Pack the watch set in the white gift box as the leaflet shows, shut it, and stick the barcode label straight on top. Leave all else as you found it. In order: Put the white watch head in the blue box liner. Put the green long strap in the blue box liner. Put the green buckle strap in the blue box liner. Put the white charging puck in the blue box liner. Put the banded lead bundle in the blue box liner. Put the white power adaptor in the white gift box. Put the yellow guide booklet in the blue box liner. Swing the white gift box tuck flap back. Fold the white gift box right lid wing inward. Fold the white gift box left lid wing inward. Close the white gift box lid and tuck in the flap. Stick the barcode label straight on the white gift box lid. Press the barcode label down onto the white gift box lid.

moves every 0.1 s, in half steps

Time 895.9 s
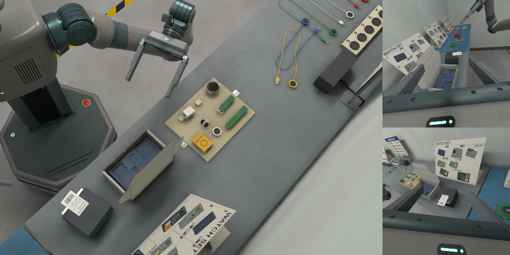C568 R398774298588548499478539411128e296815295 L487780394462527412409506541128e509843475

R498498502 L498498502
B497503505
B488511519
B475521536
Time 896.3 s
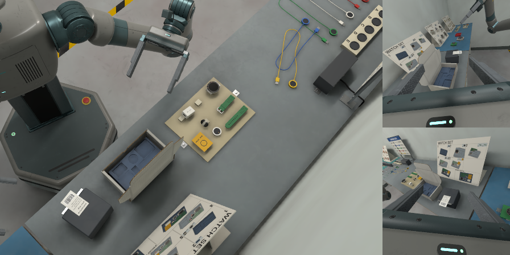C568 R403775302588548503481540410128e300815296 L489780401465528411408506538128e509843481

B464530551
B457535561
B455537565
B457535562
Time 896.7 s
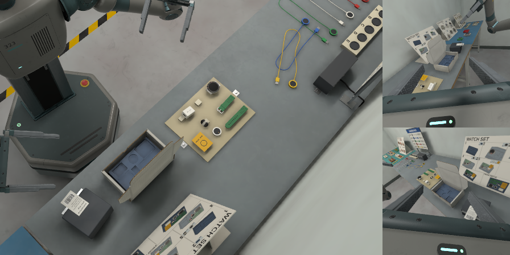C568 R430774336586548518497539408128e328815308 L497780449481527406402506521128e503843525

B464530553
B474521540
B486511522
hold
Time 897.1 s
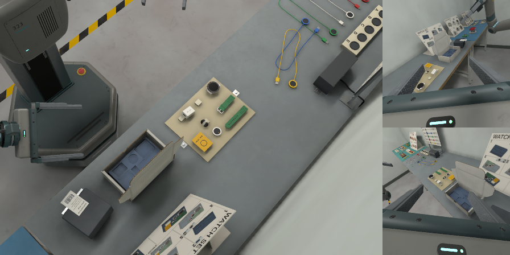C568 R442774355584548526506539408128e346815320 L498780474490527404401506512128e494843556

hold
hold
hold
hold
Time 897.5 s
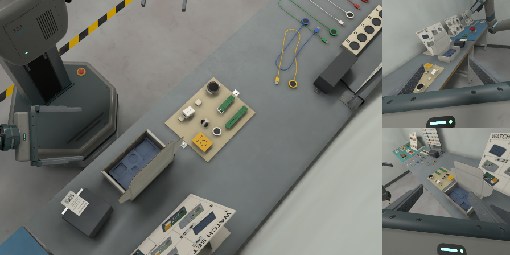C568 R442774354584548526506539408128e346815319 L498780472490527404401506512128e494843556

hold
hold
hold
hold
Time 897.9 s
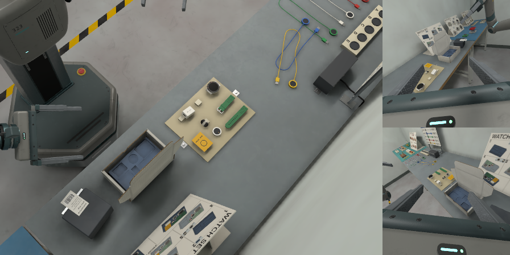C568 R442774354584548526506539408128e346815319 L498780472490528404401506512128e494843556

hold
R496500500500500500460 L500500500500498500460
R493506493498498500460 L509508491504494502460
R487514483494496501460 L524518478510486505463
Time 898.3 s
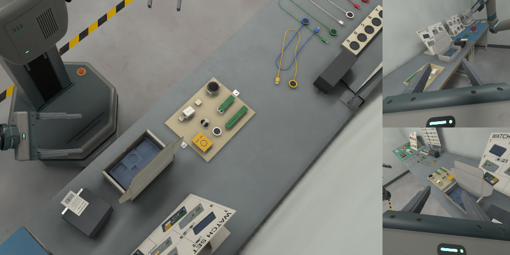C568 R442775353584548526506539408088e345815319 L498781472491528404401506511088e494843556

R478524472490492501460 L541532463515478507500
R473534462486490503460 L556542451519470508500
R468542453484490505482 L567550444523464510500
R464546449482488504500 L571554440525462510500
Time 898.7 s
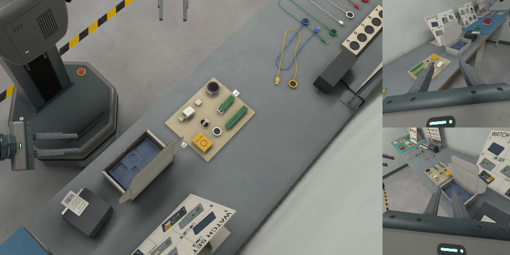C568 R438781347581551527511532406029e340817320 L508788464505539408400499495071e495840559

R462550447482488504500 L573556440527460510500
R463550445482488504500 L573556440527460510500
R463550445482488504500 L573556440527460510500
R463550445482488504500 L571556442525458512500e551418496
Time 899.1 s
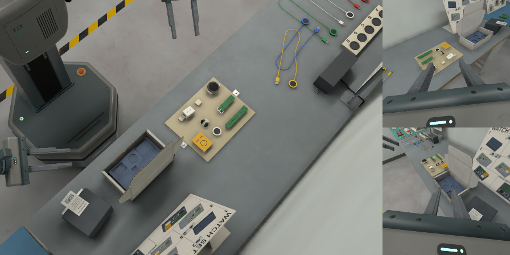C568 R433788339579555527516523404029e332820321 L519796455518551416403496476071e500829562

R463550445482486504500 L571558442525458512500e556420479
R463550445481486506500 L571556444525458510500e560434453
R461550444481486506500 L571556446525460510500e561454425
R463550445479488506500 L571556446525460510500
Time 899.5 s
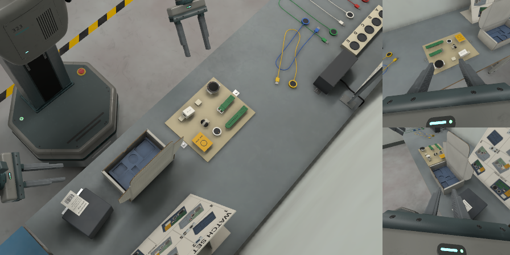C568 R426797329575561527524513404029e325822323 L532807444533566432413494452071e509818557

R462550447482488504500 L569556444525460510500
R464546449482488504500e475510510 L569556444527460510500
R470540457486490503500 L563560445525462510500
R475532464488492503500 L558568451523466508500e529498402
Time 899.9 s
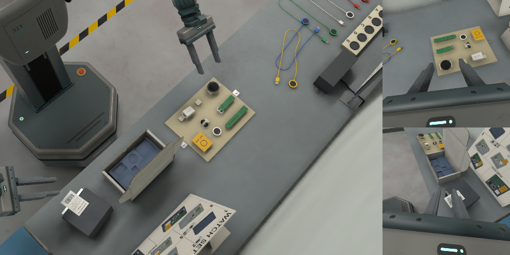C568 R421805320572565526530504405029e320823324 L543817435541577451425497434071e518818537

R480524474490494503500 L545574462518474506500e516502437
R485516483492496503500 L534572473512482503500e505508466
R491508489 L519560486
R495504494496498502500 L511542493
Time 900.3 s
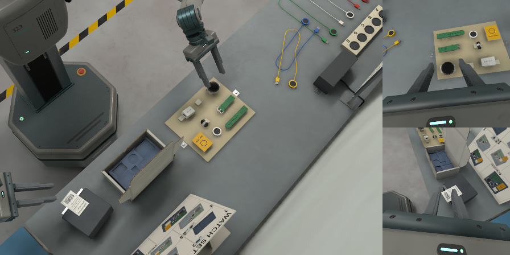C568 R419808317570567525532501405029e318824325 L549828431543581460432500427071e519819529

R496502496 L504526496500498500500
R496502498 L500514498
L500506500
hold
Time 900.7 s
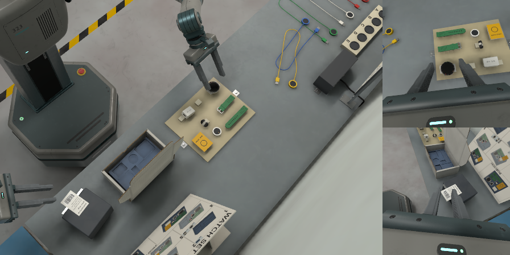C568 R419808316570567525533500406029e318824325 L549831430543581461432500426071e519820530

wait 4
L498496502
R498496504 L498496504
hold
hold
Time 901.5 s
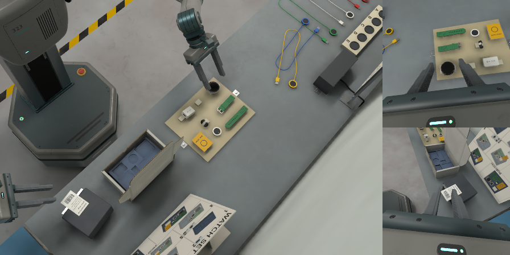C568 R419808316570567524533500406029e318823325 L549831431543581460432500426071e519820530

hold
hold
L500516498
L503532494
L505544492
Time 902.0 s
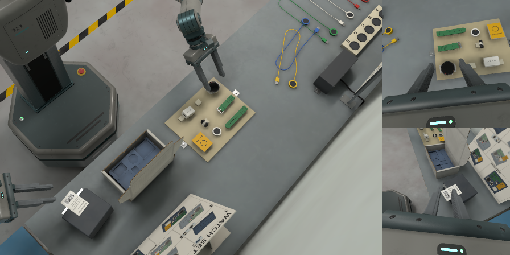C568 R419808316570567524533500406029e318823325 L549832431544581460432500426071e518821530

L505544494
L502538498
L500530500
L498522502
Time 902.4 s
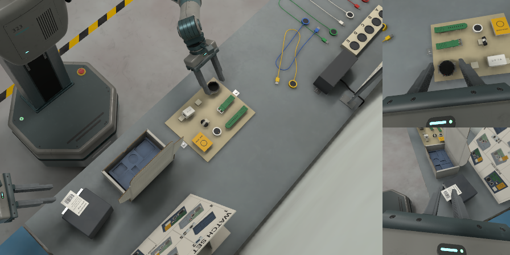C568 R419808316570567524533500406029e318823325 L550840429543581461432500426071e517824531

hold
L500506502
hold
hold
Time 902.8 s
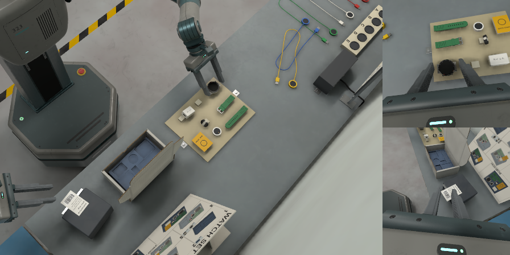C568 R419808316570567524533500406029e318823325 L550842429543581460432500426071e516825532

hold
L498498502500502500482
hold
hold
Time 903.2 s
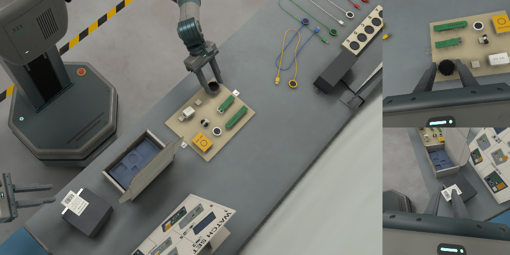C568 R419808316570567524533500406029e318823325 L550842429543581460432500427056e516825532

hold
L500496502
L500480502500500500497
L498458500
L494430497
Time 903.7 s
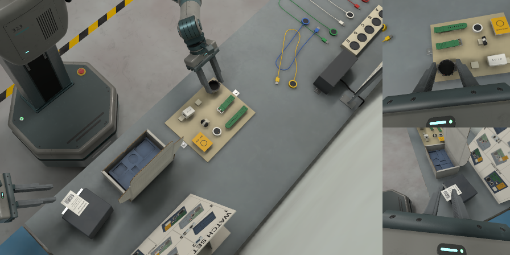C568 R419808317570567524533500406029e318823325 L550838429543581460432500427055e517824531

L485412489
L461418462e528464432
L435438436e533450423
L413460414e530448406
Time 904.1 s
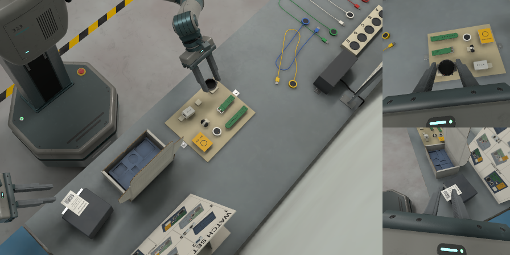C568 R419808317570567524533500406029e318824325 L545827424543581460432500427055e521818523

L404472405e529440402
L398478403e525434398
L398480403e521426395
L398482403e516420391
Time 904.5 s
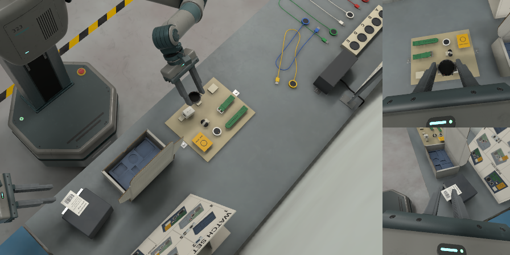C568 R419808316570567524533500406029e318824325 L530824409543581460432501427055e525807506

L398482403e506422384
L398482403e500414384
L398482403e492416383
L400482403e482414380
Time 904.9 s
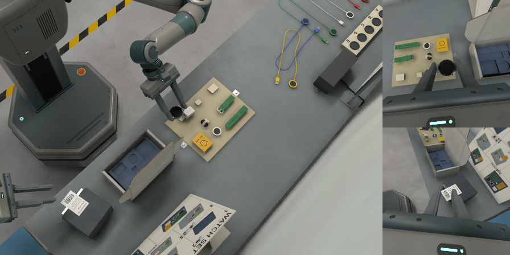C568 R419808316570567524533500406029e318823325 L512821390543581460432500427055e526794487

L400482403e473428377
Re504500498 L400482403e463428376
L400484403e455446376
L404496407498502502500e448466383
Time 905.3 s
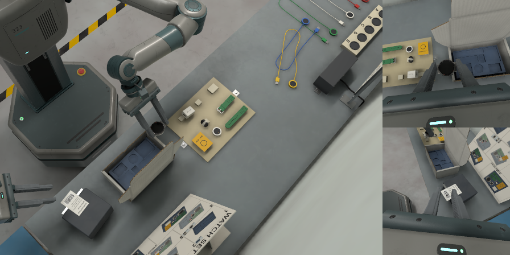C568 R419808316570567524533500406029e318823325 L496818374543581461432501427055e521782467

L413512418
L437538442
L463558467
L485570487
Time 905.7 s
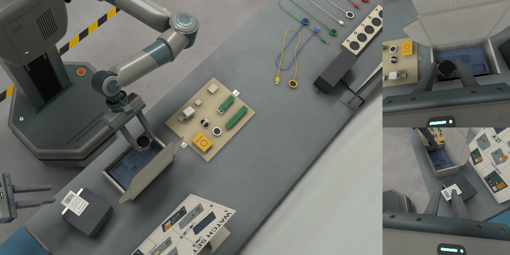C568 R419808316570567525533500406029e318823325 L486825364542581460432500427055e514782453

L494572497
L498558502
L498542502
L500524504
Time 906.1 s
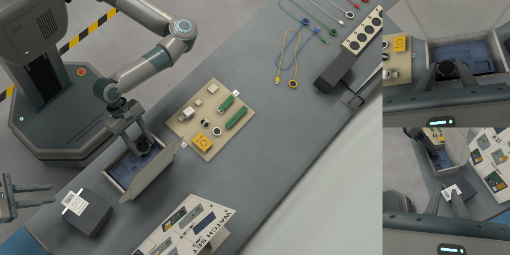C568 R419808316570567525533500406029e318823325 L486834363542581460431499427055e514789453

L500512504
hold
L500502502
hold
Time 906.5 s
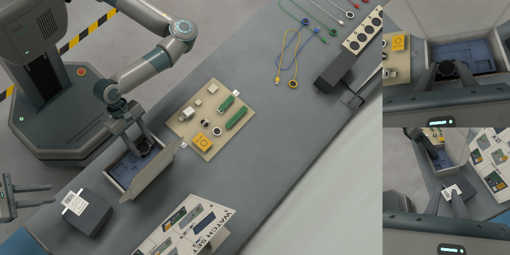C568 R419808316570567525533500406029e318823325 L486836363542581459431499427055e514790453

hold
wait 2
L503498506500498500500
L505500508
L505504508
